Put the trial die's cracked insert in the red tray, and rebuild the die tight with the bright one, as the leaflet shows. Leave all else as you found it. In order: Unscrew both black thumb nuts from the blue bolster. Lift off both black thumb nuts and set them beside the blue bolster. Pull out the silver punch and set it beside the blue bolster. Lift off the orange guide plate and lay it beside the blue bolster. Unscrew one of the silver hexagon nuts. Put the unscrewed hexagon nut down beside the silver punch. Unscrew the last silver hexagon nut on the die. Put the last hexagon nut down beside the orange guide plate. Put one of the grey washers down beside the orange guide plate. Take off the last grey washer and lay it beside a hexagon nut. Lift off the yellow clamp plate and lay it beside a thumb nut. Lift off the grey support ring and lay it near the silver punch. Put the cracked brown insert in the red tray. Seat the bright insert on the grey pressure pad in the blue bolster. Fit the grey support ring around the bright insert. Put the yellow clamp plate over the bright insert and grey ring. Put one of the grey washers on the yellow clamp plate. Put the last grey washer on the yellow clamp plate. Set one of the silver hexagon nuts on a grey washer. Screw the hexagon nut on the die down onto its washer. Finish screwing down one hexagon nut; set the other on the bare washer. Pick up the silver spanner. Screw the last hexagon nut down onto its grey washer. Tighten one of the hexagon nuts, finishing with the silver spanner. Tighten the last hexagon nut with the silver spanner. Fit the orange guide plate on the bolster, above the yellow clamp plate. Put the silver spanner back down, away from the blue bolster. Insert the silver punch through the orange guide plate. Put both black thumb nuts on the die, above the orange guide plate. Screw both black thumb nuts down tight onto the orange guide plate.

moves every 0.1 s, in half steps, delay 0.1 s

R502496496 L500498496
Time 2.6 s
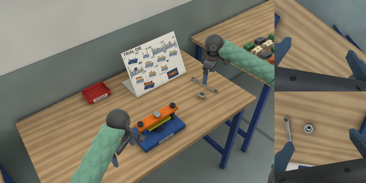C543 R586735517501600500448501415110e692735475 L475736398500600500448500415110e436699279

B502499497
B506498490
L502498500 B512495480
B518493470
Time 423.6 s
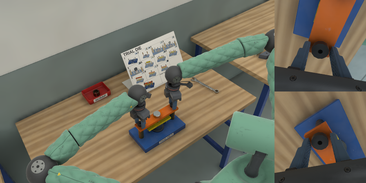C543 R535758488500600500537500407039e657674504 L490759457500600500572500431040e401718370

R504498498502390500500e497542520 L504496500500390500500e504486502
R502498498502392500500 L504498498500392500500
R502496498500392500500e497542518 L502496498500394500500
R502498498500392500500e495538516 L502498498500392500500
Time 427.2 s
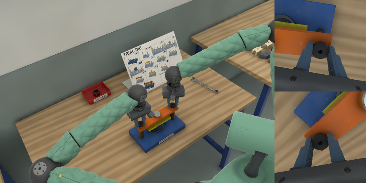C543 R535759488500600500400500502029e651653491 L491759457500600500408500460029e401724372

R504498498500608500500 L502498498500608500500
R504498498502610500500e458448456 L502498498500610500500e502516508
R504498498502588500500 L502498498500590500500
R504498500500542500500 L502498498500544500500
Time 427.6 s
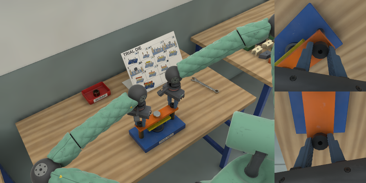C543 R535759488500600500433500574029e645640481 L491759457500600500408500540029e401727373

hold
hold
L502498498500500500500
hold
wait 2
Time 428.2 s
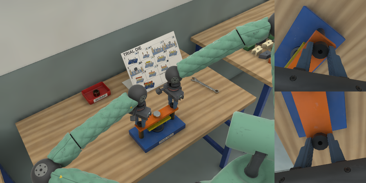C543 R535759488500600500442500581029e643638479 L491759457500600500414500550029e401728373

R502498500502500500510 L502498498500498500510
hold
hold
R502496498 L504496500500500500500
R502496498500498500500 L504496500500498500500
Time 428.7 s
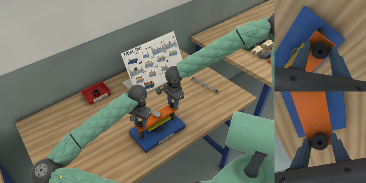C543 R535759488500600500442500581039e643637478 L491759457500600500413500550039e401728373

R504498498500468500500 L502496498500468500500
R504498498500428500500e516548547 L502498498500428500500
R502498498500404500500 L504498500500404500500
R502498498500396500500e518564555 L502496498500396502500e500490500
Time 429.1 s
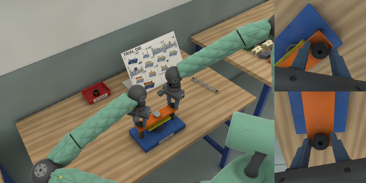C543 R535759488500600500422500563039e646641482 L491759457500600500403500525039e401727373

R502498500500394500500 L502496498500394500500
R502496498500390500500e512562547 L502496498500390500500e500490498
R502498498500390500500 L502498498500390500500
R502498498500392500500e506558540 L502498498500392500500e500490500
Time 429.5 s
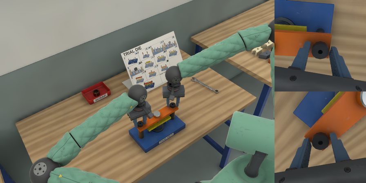C543 R535759488500600500401500487039e652654492 L491759457500600500415500447039e401724372

R502500498500392500500 L502498500500390500500
R502498498500392500500e505556534 L502496500502392500500
R502498498500392500500e501550528 L504496498502392500500e502490500
R502496498500390500500 L504496498500390500500
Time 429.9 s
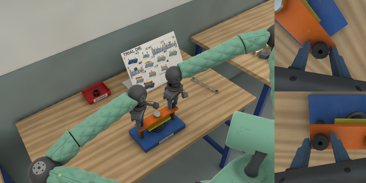C543 R535759488500600500442500419039e655665499 L491759457500600500481500402039e401722371

R502496498502390500500e501550528 L502496498500390500500e502488502
R502500500502390500500 L502498500500392500500
R502498498500392500500e497546524 L502496498500392500500
R504498498500392498500 L504498498500392500500
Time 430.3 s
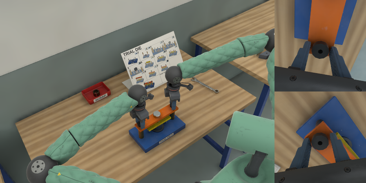C543 R535759488499600500522500402039e657674505 L491759457500600500560500420039e401718370

R502498498500392500500e497540518 L504496498500392500500e502486502
R502500498500392500500 L502496500500392500500
R502496498500392500500e495540518 L502496500500392500500
R502498500500394500500 L504498498500392500500
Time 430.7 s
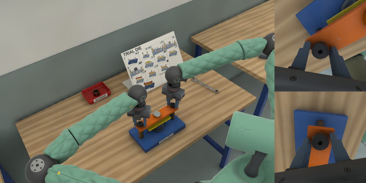C543 R535759488500600500587500451039e658683508 L491759457500600500600500491039e401715370

R502498500500390500500e495540516 L504498498500390500500e504486502
R502498498500392500500 L502498500500392500500
R504496498502392500500e497536514 L502494500500392502500
R502498498500392502500e497532512 L502496498500392502500
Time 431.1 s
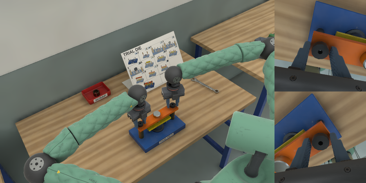C543 R535759488500600500595500531039e658690511 L491759457500600500574500568039e401712369

R502498498500392500500 L504496498500392500500
R502498500500410500461e494532510 L502498498500410500461
R502498500500452500500 L502498500500452500500
hold
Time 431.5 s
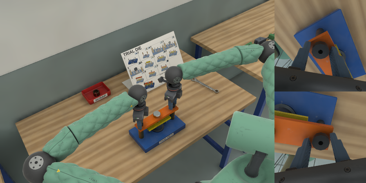C543 R535759488500600500546500589032e658696513 L491759457500600500505500600032e402709368

hold
R502498498500518500500 L502496498500518500500
R502498498500560500500e494492498 L502496498500560500500e500508508
R502498498500592500500 L502496498500592500500
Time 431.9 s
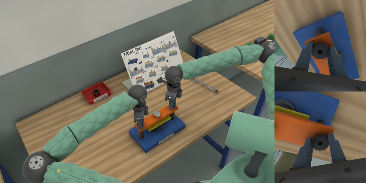C543 R535759488500600500545500589031e658696513 L491759457500600500504500600031e402709368

R502498498500604500500e494478494 L504496498500604500500
R502498498500606500500 L504496498500606500500
R502498498500604500500e494476494 L504496498500604500500e500518510
R502498498500606500500 L502496498500606500500
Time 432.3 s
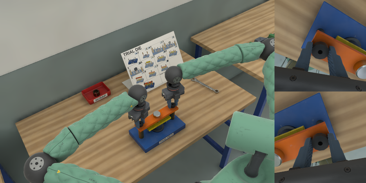C543 R535759488500600500594500534031e658690511 L491759457500600500571500570031e401712369

R502498498500604500500e492476492 L502496498500604500500e498518510
R502498498500606502500 L502496498500606500500
R502498498500608500500e492472490 L502496498500608500500e500518510
R502498498500604500500 L502496498500606500500
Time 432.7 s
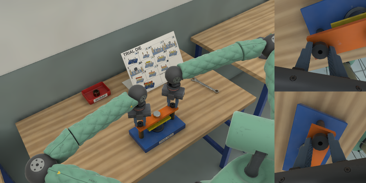C543 R535759488500600500589500455031e658683508 L491759457500600500600500496031e401715369

R502498498500604500500e490472490 L502496498500604500500
R502498498500606500500 L502496498500604500500
R502498498500606500500e489470485 L502496498500606500500e498516510
R502498498500606502500 L502496498500606500500
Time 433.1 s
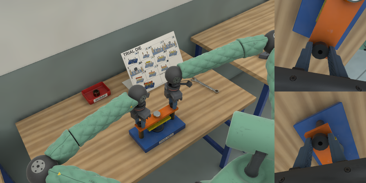C543 R535759488500600500529500404031e657675505 L491759457500600500567500425031e401719370

R502498498500608500500e485466483 L502496498500608500500e502516510
R502498498500604500500 L502496498500604502500
R502498498500582500500e485474487 L502496498500582500500
R502498500500540500500 L502496498500540500500
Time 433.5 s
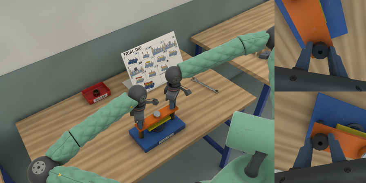C543 R535759488500600500451500413031e655667500 L491759457500600500492500400031e401721371

hold
hold
R502498500500522500500 L502496498500522500500
R502498500500544500500 L502496498500544500500
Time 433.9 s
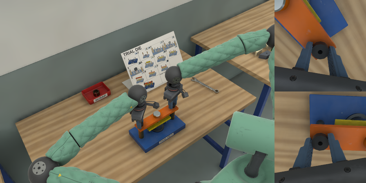C543 R535759488500600500437500423031e655664499 L491759457500600500474500403031e401722371

R502498500500552500500e486482491 L502496498500552500500e502506506
R502498500500554500500 L502496498500554502500
R502498500500554500500 L502496498500554500500
R502498500500554500500 L502496498500554500500
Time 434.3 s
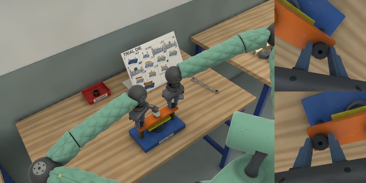C543 R535759488500600500413500450031e653660496 L491759457500600500441500419031e401723372

R502498500500556500500e483480487 L502496498500554500500
R504498500500552500500 L502496498500552500500
R504496498502540500500 L502496498500540502500e502506508
R504496498502526500500 L502496498500526502500
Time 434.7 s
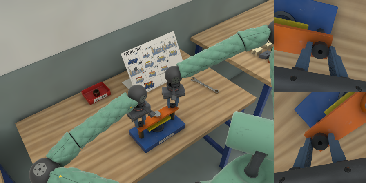C543 R535759488500600499401500488031e652655493 L491759457500600500415501448031e401725372

R504496498500520500500 L502496498500520500500
R504496498500518500500 L502498498500516500500
R504496500500516500500 L502498498500516500500
R504496500500518500500 L502498498500520500500
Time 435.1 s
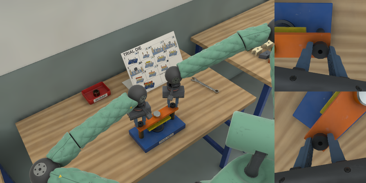C543 R535759488500600500400500506029e651652491 L491759457500600500407500463029e401726372

R504496500500534500500 L502498498500532502500
R502498498500500500500 L502498498500500500500
hold
L502498498500492500500
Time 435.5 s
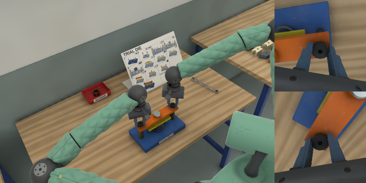C543 R535759488500600500401500514029e650652491 L491759457500600501404500473029e401726372

hold
hold
L502496498498520500500
L502496498498542502500
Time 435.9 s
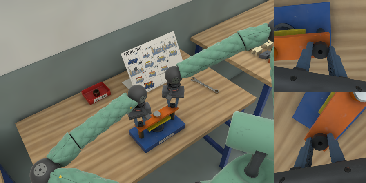C543 R535759488500600500401500512029e651652491 L491759457500600501404501472029e401727372

L502496498500554502500e502504506
R502498498500500500500 L502498498500484500500
hold
hold
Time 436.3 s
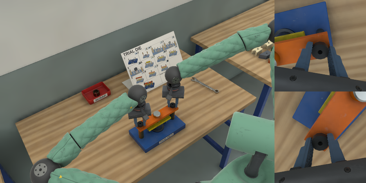C543 R535759488500600500401500512029e651652491 L491759457500600500403500478030e401727372

hold
hold
R502498498500500500519 L502498500500500500519
hold
hold
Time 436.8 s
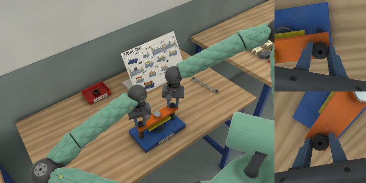C543 R535759488500600500401500512044e651652491 L491759457500600500403500476031e401727372

hold
R504488500500498500500 L504486500
R504468500500494500500 L504468498502496500500
R506448500500474502500e514502505 L500448496502474502500
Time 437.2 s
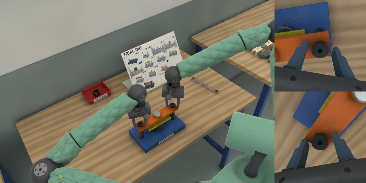C543 R535758488500600500401500511048e651652491 L491757457501600500403501476048e401726373

R512432505500438502500e527516513 L494432492500436502500
R525432513500410500500e541536522 L483430483500410500500
R541444526500400498500e555552526 L465442472500400500500
R552462536500398500500e561560527 L450462464500398500500
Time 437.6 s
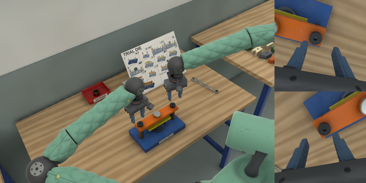C543 R538744490500600500408500460048e659654492 L487744454500600501428500431048e401718370

R562482543500398500500e567566527 L440482457500398500500
R566494545500398500500e565568525 L438494453500400500500
R566498543500402498500e559564521 L442496455500404500500
R558498539502412498500e549554514 L448496460500412500500
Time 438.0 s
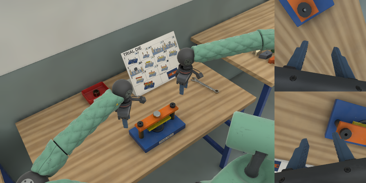C543 R552741500499600500463499407048e675667496 L474741445500600500497500400048e397716353

R545500528502434500500e534540509 L459496470500434500500
R529500519500456500500 L473496479500458500500
R514498507 L490498492500482500500
hold
